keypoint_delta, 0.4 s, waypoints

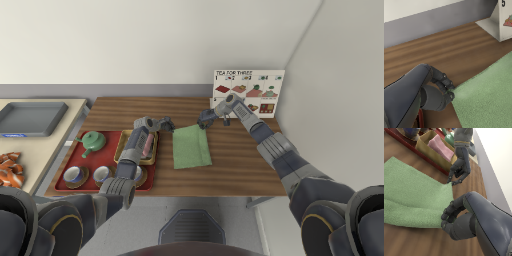R 73 682 491, -5 100 1, -99 -5 12, 0, tips 17 42 123, 24 56 124, 5 58 125, -10 42 60, -22 40 55. L -119 724 492, 43 90 -9, 0 -10 -100, 0, tips 17 -44 123, 25 -56 125, 7 -53 124, -10 -43 56, -22 -42 51. Base. Head 0 54. Camera 765, 0 82 58, 100 0 0

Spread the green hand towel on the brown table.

R508492499534501495466498503t498479501i499521500m502518500r500498506l500499504 L500500500t502477489i496514494m499511494r500500500l501501501 B500500500
